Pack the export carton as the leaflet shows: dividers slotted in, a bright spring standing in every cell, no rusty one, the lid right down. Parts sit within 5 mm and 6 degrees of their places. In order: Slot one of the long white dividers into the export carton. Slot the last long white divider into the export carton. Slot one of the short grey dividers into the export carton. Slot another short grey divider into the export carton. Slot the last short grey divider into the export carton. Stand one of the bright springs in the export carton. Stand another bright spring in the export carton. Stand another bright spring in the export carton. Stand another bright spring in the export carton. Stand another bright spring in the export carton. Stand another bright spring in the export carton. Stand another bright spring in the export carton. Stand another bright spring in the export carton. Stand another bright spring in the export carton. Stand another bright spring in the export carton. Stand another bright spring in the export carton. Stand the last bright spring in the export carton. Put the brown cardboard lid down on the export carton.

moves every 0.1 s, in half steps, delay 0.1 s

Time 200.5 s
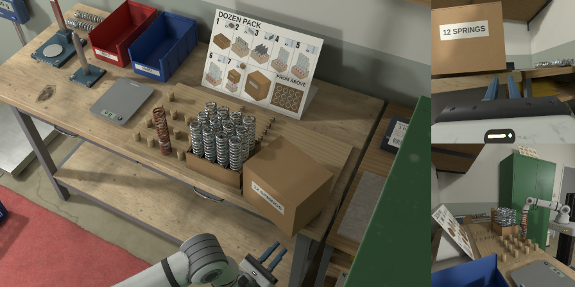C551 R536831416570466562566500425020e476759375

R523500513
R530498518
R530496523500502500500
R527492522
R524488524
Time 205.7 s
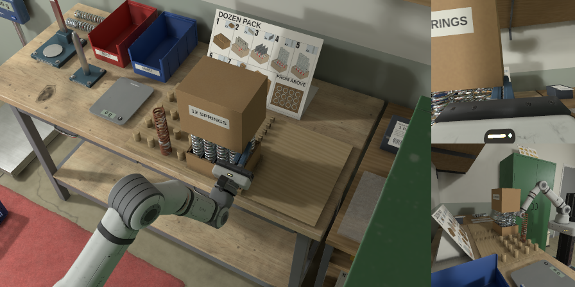C551 R513774472547466581587501450002e442717389

R496530502
R496530502
R498518501
hold
hold
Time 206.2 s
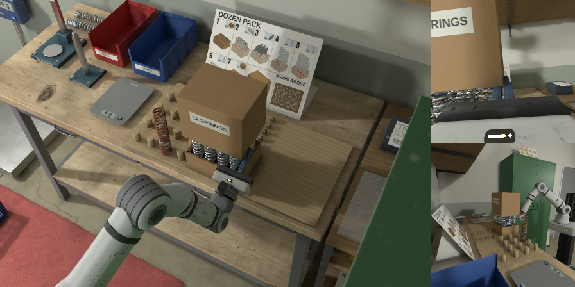C551 R513781472547466581587501450002e445722392

hold
R496516502
R496530500
R496542502
R498546501
R498544501
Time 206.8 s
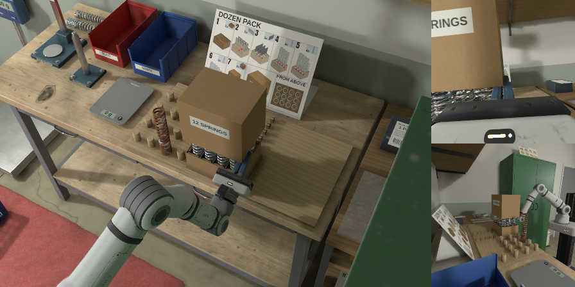C551 R513786472547466581587501450002e447726394

R498534501
R496518500
R496506500
hold
hold
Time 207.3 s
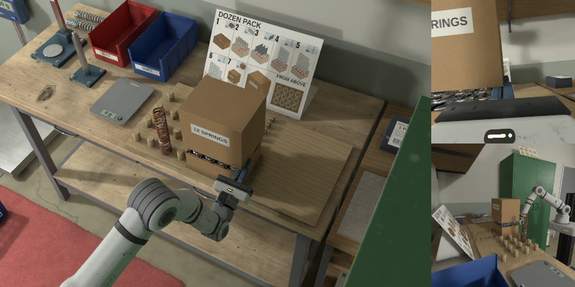C551 R513793472547466581587501450002e449731396

R496504505496500500500
R494508506490502498500
R492510506488502495500
R494510506488500495500
R495510503489500497500
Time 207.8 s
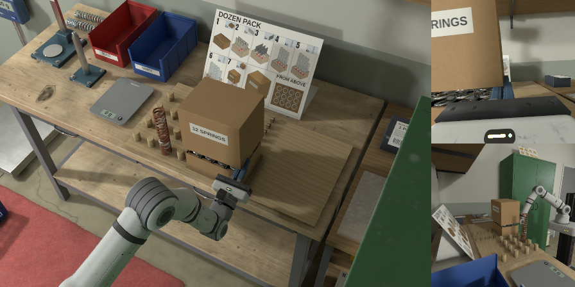C551 R512794473547471583586495449002e449730396

R496510502493500499500
R496510502497500499500
R498512501
R496510497
R494506494500500500510
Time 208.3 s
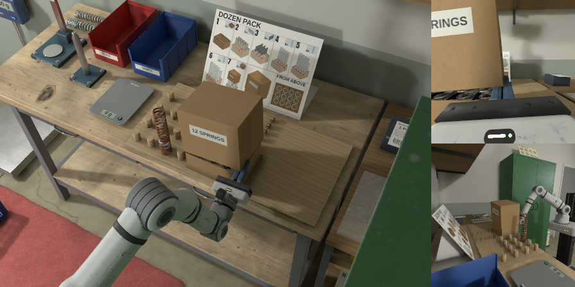C551 R512797473547474584586492450002e449729395

R494504494500500500506
R496502497500500500500
hold
hold
R496504497496500502500
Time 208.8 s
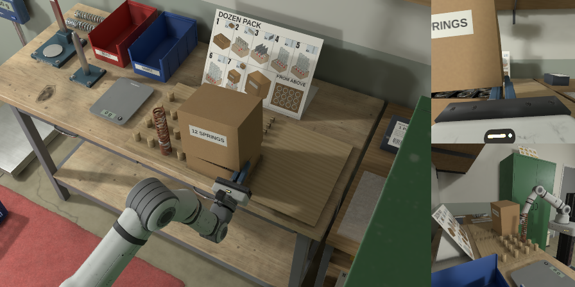C551 R512797472547474585586492450007e449729395

R496508493492500506500
R494510489486500512500
R493512486481502515500
R490512481475502518500
R486510478475502520500
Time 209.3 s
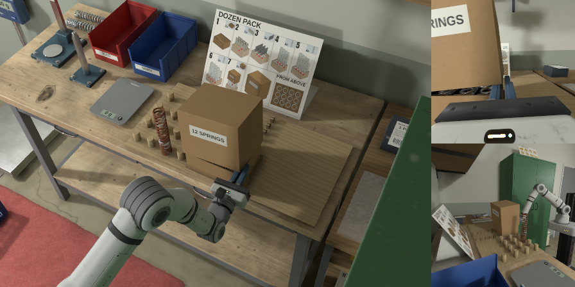C551 R511799470549489586586494450007e447724392

R486508478475502520500
R486506478475502520500
R487502480475502518500
R488502481479502516500
R491500487484500513500
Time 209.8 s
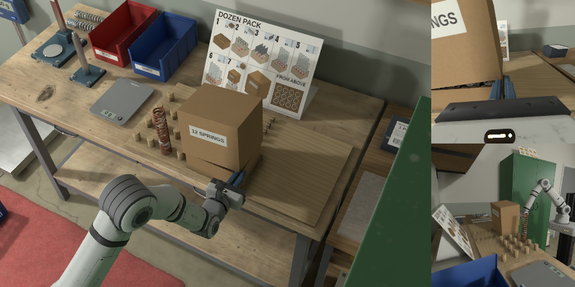C551 R508801464550518585586498450007e439711385

R494500492490500507500
R496500497495500503500
hold
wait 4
R496500505
hold
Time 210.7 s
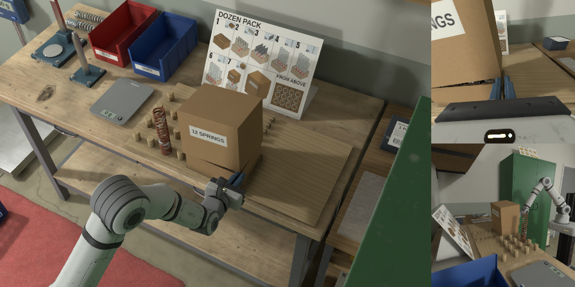C551 R507801463549526583586500450007e436707382

hold
hold
R495506498
R493512495
R495520496
R497522499
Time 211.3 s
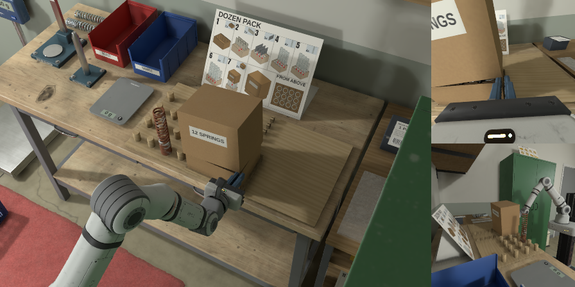C551 R507801462549526583586500450007e437707382

R498524501
R496524502
R496528502
R497534504
R497536504
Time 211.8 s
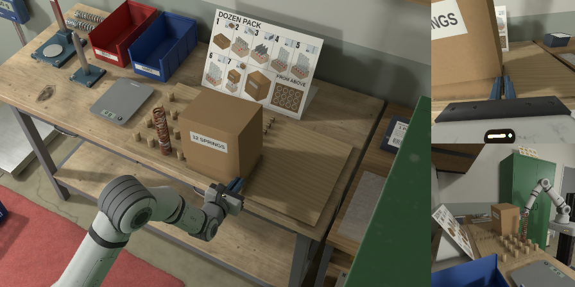C551 R507807462549526584586500450007e440711384

R499538503
R497536499
R494532497
R483514482
R474496468
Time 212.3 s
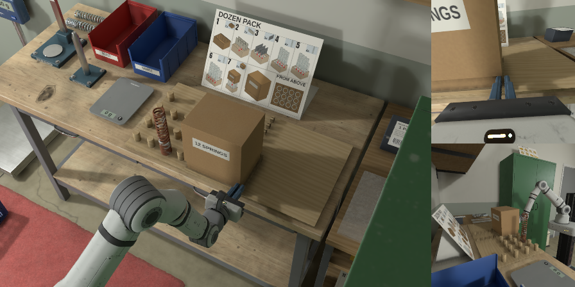C551 R506816461549526583586500450007e444717388

R471466479
R468440499
R465418514
R466408520
R467404524
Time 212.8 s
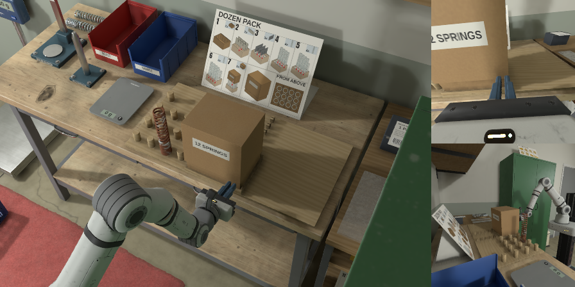C551 R499805458549526583586499450007e435707382

R465404523
R463402524
R465404523
R467408522
R470416520
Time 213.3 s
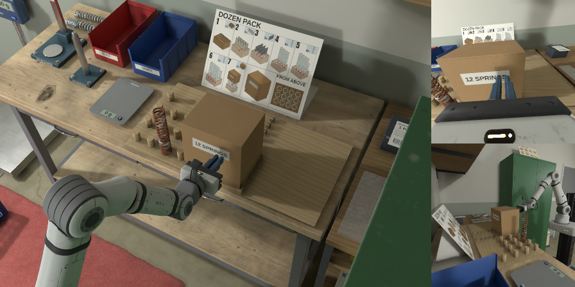C551 R491778464549526583586499450007e417693372

R477436517
R482458514
R490482507
hold
hold
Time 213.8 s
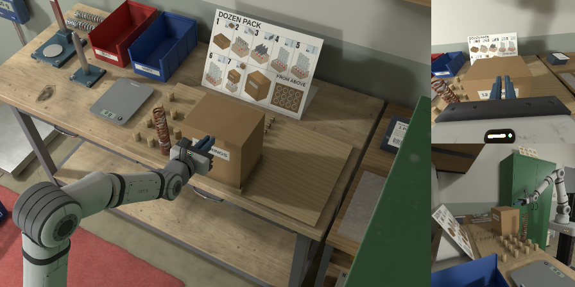C551 R486763468549526583586500450007e409688365

hold
hold
hold
R499504519
R501504536
R505506547
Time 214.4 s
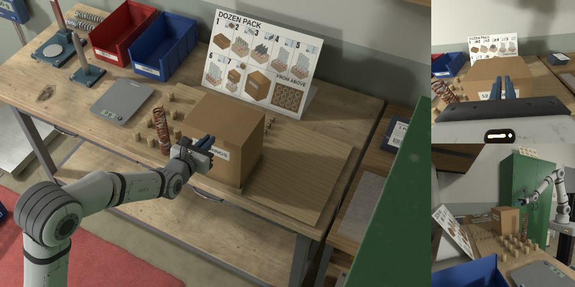C551 R486763470549526583587499450007e409688366

R506508549
R504514537
R501522522
R498520510
R497518504
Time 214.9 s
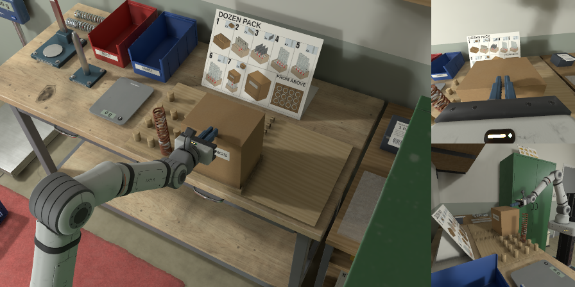C551 R488767479549526583587499450007e413692373

R496518500
R495518503
hold
R496508502
hold
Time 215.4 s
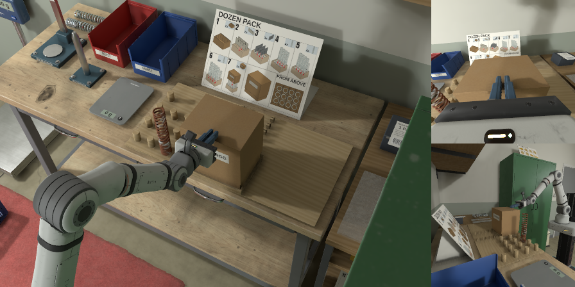C551 R488769479549525584586500450007e414693375

hold
R494494501498500501507
R491484496498500501516
R483478482
R474482464500500500528
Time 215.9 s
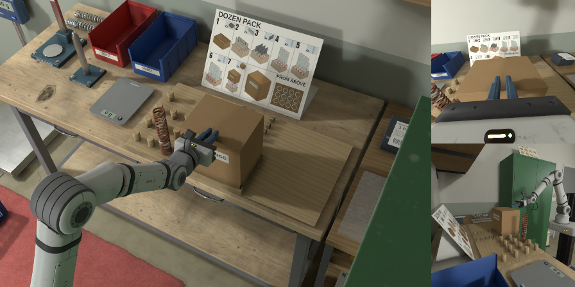C551 R488767477549526583587500450016e413692374

R465492446
R457498432500500500524
R454502429
R457502437500500500512
R469502453
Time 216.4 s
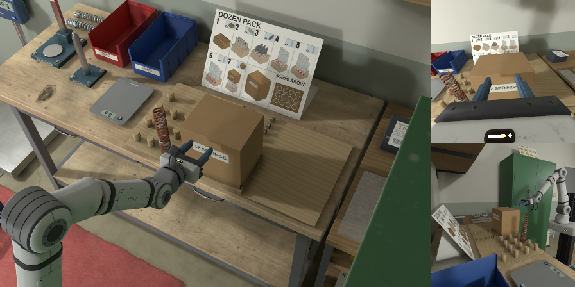C551 R478765461548526583586500450058e405686362

R478504471
R486504487
hold
hold
hold
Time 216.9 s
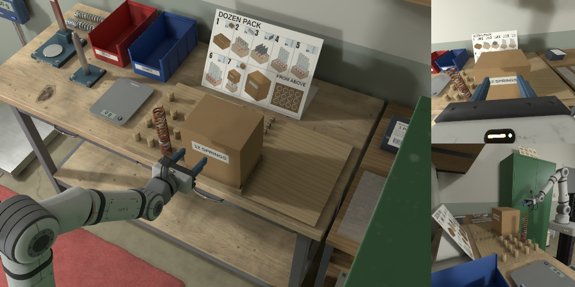C551 R474765455548526583587500450060e401684356

hold
hold
hold
hold
hold
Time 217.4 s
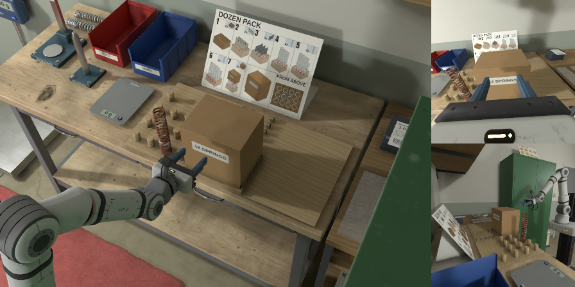C551 R474765455548526583587500450060e401684356

hold
hold
hold
hold
hold
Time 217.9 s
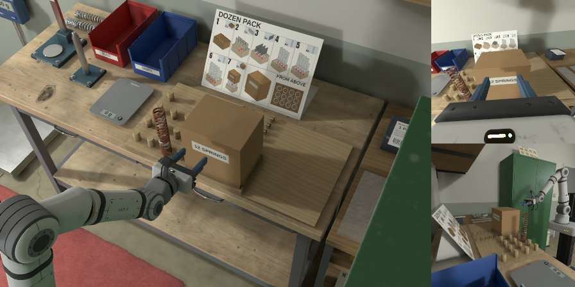C551 R474765455548526583587500450060e401684356

done
